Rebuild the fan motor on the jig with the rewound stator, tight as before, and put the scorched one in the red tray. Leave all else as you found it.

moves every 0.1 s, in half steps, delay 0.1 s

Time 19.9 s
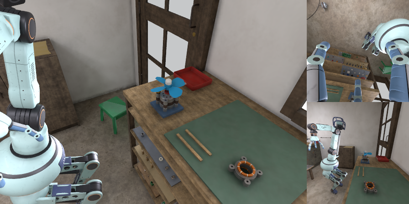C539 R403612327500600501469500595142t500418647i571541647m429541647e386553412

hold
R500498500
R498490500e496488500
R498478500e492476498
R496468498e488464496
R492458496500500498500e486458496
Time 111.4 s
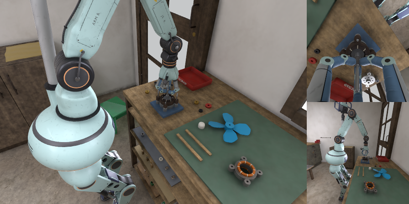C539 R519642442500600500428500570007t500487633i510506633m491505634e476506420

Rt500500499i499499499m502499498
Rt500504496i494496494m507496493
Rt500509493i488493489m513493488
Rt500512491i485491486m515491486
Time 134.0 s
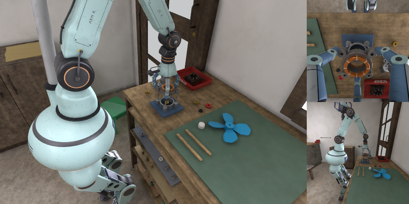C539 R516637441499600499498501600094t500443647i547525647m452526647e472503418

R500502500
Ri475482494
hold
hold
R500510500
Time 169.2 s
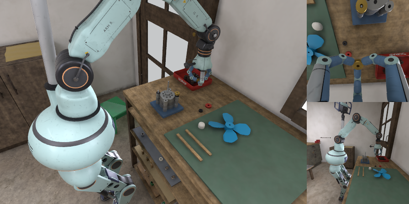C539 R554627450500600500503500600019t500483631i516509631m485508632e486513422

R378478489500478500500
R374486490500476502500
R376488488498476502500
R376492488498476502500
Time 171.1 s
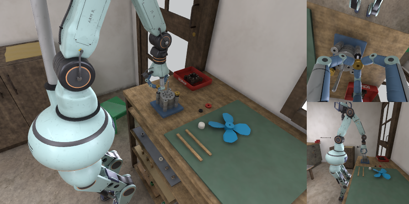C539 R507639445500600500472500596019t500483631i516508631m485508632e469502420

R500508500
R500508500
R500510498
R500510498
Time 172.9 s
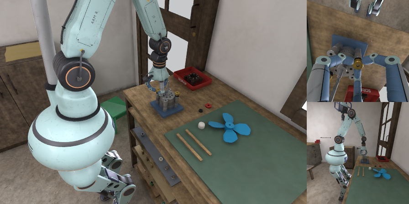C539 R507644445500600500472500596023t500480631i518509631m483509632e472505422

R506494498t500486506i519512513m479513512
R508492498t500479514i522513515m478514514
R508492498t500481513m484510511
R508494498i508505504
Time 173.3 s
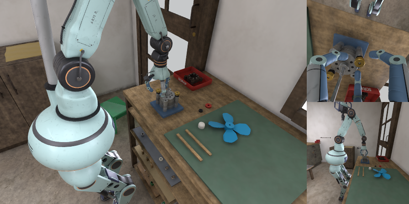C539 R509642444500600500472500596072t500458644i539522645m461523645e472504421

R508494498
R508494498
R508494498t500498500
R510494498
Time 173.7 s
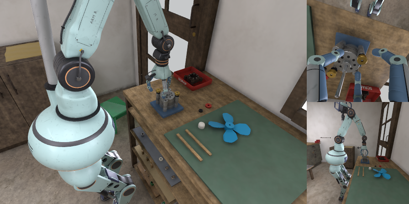C539 R511641444500600500472500596079t500453647i541524646m459524646e472504421

R510496498
R510498496
R508500496
R506500498
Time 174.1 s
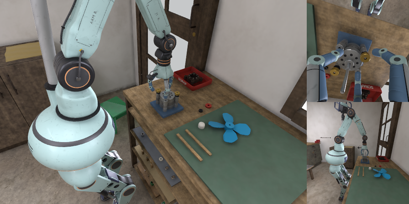C539 R513640443500600500472500596079t500452647i541524646m459524646e472504420

R506500500
hold
hold
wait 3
R510500498
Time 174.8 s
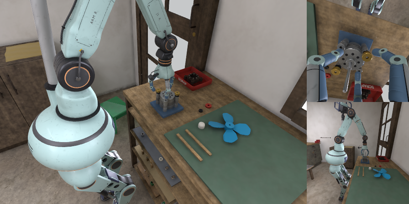C539 R513640443500600500472500596079t500452647i541524646m459524646e473504420

R520500495
R520502501
R518500511i497499500
R520500513i494498500
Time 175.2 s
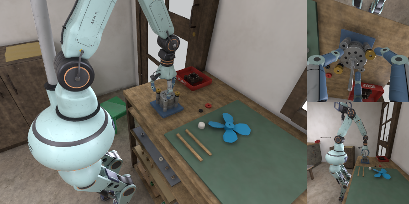C539 R516640443499600500472500596084t500452647i548526646m459524646e475505421

R522500507i490497500
R526500499i489495500
R526500489i488493500
R519500479i489490500
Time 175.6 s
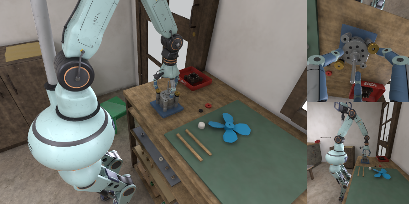C539 R522640444500600500473500596081t500452647i541529646m459524646e477507421

R511500474500500500500i494491500
R497502472i497493500
R483502476i502495500
R476502489i506497501
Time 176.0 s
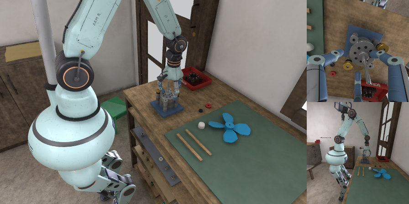C539 R522640439499600500473499596073t500452647i531521646m459524646e477506419

R472502499i509499501
R474502509i511503501
R478502515i511507501
R489500520i512508501
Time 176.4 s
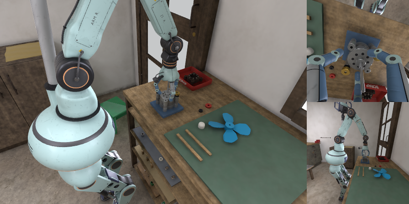C539 R517641439499600500472500596076t500452647i539515646m459524646e475505419

R495500522i509508500
R505500522i505509500
R513500522i500508500
R518500515i496505500
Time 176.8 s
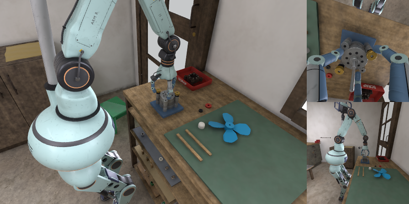C539 R517641444500600500472500596086t500452647i552524646m459524646e475506421

R520500507i492503500
R524500499i489502500
R526500491i487499500
R521500481i486495500
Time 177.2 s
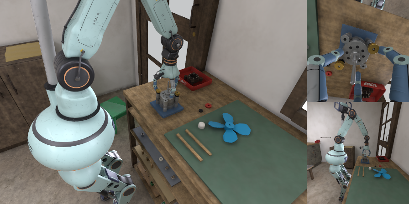C539 R522641444499600500473500596086t500452647i547534646m459524646e477507421

R511500474i487493500
R495500470i492489500
R481502475i498489501
R474502485i504491501
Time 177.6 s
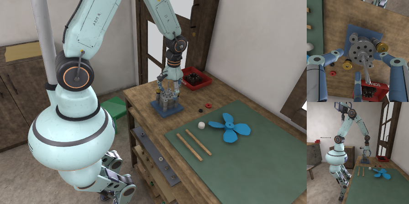C539 R522640440500600500473499596075t500452647i531528645m459524646e477506419

R472504497i508494502
R474504507i512500502
R476504513i515504502
R485504518i517510502
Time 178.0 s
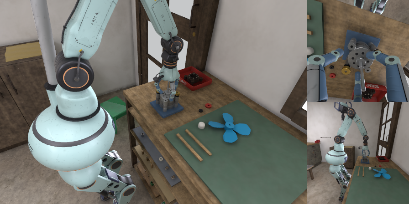C539 R517640439499600500472500596070t500452647i532511645m459524646e475505419

R493502524i516514502
R503502524i511515501
R511500522i505514500
R518500515i499509500
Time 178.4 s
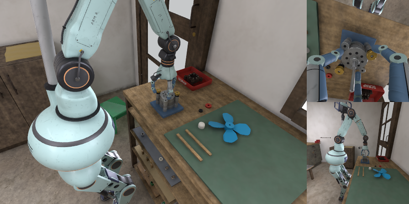C539 R517641444500600500472500596086t500452647i551526647m459524646e475506421

R520500507i496504500
R522500497i494501500
R522500489i493498500
R519500481i491494500
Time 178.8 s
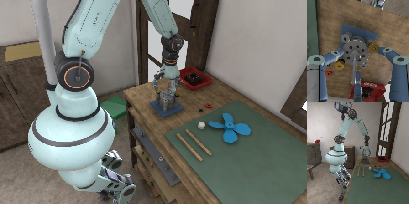C539 R521641444499600500473500596088t500452647i550534646m459524646e477507421

R511500474i489492500
R497502470i490490500
R483502474i494487500
R474502485i500488501
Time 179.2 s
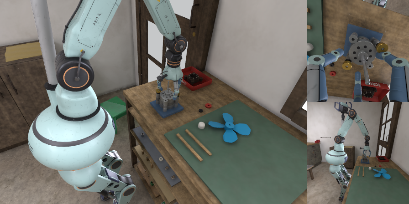C539 R523641440500600500474499596078t500452647i533532645m459524646e477506419

R470502495i506491501
R472504505i511496502
R476504513i516499502
R485504518i519505503
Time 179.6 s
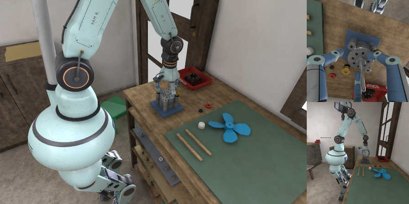C539 R518640439499600500473499596069t500452647i529513644m459524646e475505419

R491504524i520509503
R501502524i515512502
R511500520i508512501
R516500514i501509500
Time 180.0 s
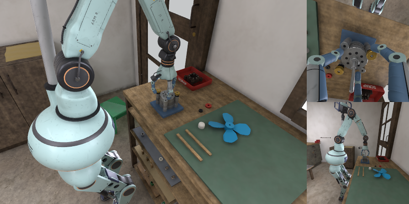C539 R517641444500600500472500596086t500452647i554521647m459524646e475506421

R518500507i496505500
R514500504i492502500
Ri488500500
Ri486499500
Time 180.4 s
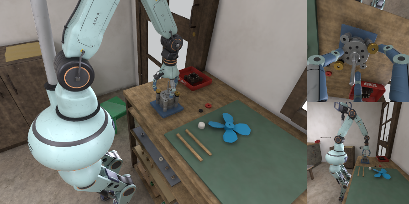C539 R520641445499600500473500596088t500452647i553529647m459524646e476507422

Ri485497500
Ri487494499
R504500498i491494499
R514500492i493495499
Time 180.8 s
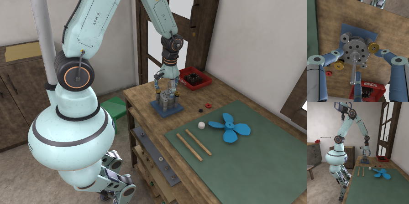C539 R520641445500600500473500596079t500452647i539528646m459524646e476507421

R520500485i496495500
R515502478
R503502474i501497501
R487502474i504498501
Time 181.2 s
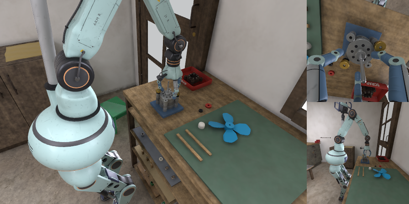C539 R523641441499600500473500596075t500452647i533524646m459524646e478507420

R477500481i506498501
R474502491i510500501
R472502503i513501501
R474502513i515504501
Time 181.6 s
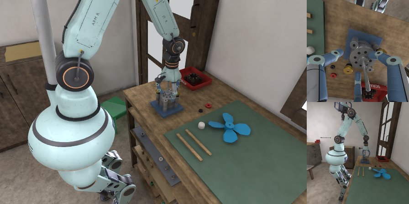C539 R520641438499600500473499596072t500452647i532517645m459524646e475505419

R483502519i514509501
R491502522i512508501
R499502524i506510500
R507500522i501508500
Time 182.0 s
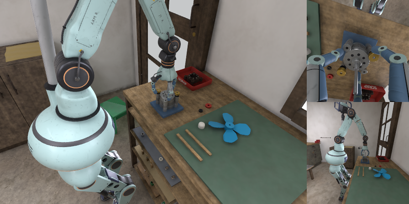C539 R516641442500600500472500596083t500452647i549521647m459524646e475505420

R512500516i498504500
R518500509i495502500
R522500503i494500500
R526500495i492498500
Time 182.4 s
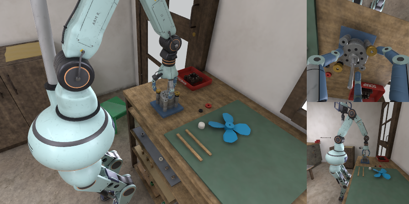C539 R519641445499600500472500596087t500452647i551530646m459524646e476507421

R524500487i490495500
R515500478i489491500
R503500472i489491500
R489500472i493490500
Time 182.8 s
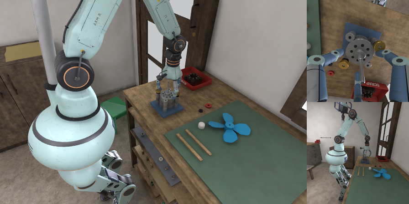C539 R523641442500600500473500596081t500452647i539532646m459524646e478507420

R479502479i499491501
R474502489i504493501
R472502499i509496502
R474504509i514499502
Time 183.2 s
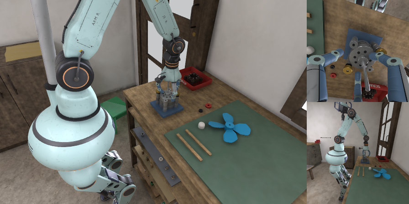C539 R519641439500600500473499596070t500452647i529517645m459524646e476505419

R480504517i516503502
R489504522i517508502
R497502524i513509501
R505500522i508511500
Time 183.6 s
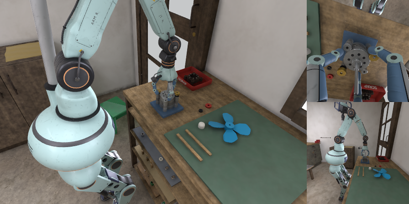C539 R516641441499600500472500596080t500452647i546514647m459524646e475506420

R513500518i502510500
R518500511i497507500
R518500505i493503500
Ri490501500
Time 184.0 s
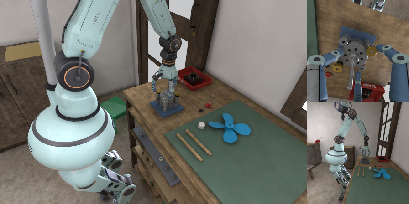C539 R519641445499600500472500596088t500452647i555527646m459524646e476507422

R504500500i486499500
Ri485497500
R502500500i485495500
Ri489494499
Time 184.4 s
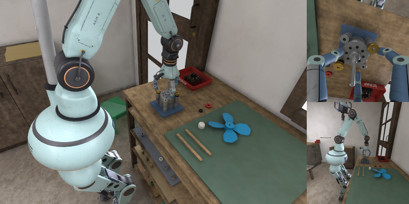C539 R520641445500600500473500596081t500452647i542529646m459524646e477507422

R494500506i492495499
R482500515
R472500507i500496500
R464500487i505498501
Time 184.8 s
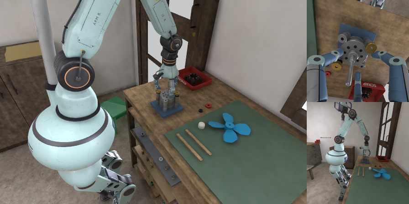C539 R517641447500600500473500596076t500452647i535525645m459524646e475506422

R473500469i506500501
R489500458i505501501
R509500470
R524500487
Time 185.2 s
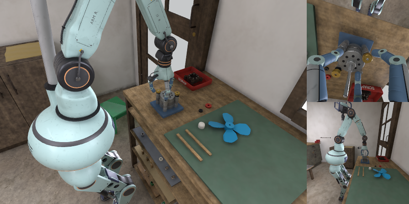C539 R513641440500600500473500596079t500452647i540524647m459524646e473504419

R522500507i501500500
R513500520
R511500526i495500500
R517500528i493501500
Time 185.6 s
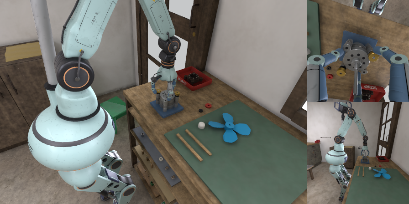C539 R517641442499600500472500596084t500452647i550522647m459524646e475506420

R513500528i489502500
R503500526i486499500
R484500510i485499500
R468500489i494499500
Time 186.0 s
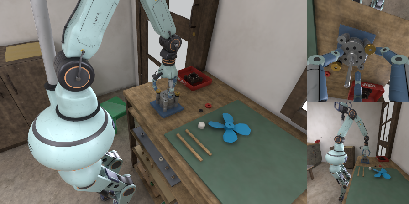C539 R517641446499600500472500596078t500452647i540524647m459524646e475506422

R471500471i501500500
R489500458i504500500
R509500468
R524500487
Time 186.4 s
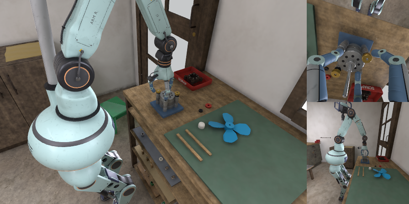C539 R513641440500600500473500596079t500452647i540524647m459524646e473504419

R520500507
R513500520
R511500526
R519500527i494501500
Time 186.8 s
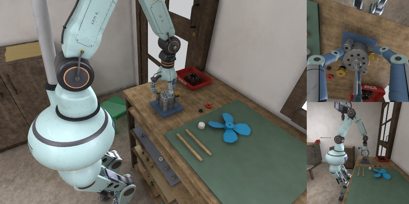C539 R517641442499600500472500596084t500452647i550522647m459524646e475506420

R515500528i490500500
R501500526i486498500
R482500511i484498500
R468500489i491499500
